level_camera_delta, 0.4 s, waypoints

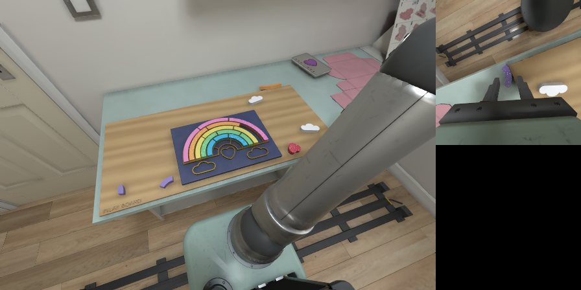R 464 488 395, 0 100 0, -100 0 0, 38. Base. Head -17 55. Camera 1333, 0 82 57, 100 0 0

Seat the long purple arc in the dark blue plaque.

R501521501501499500500 B500500500 E499500
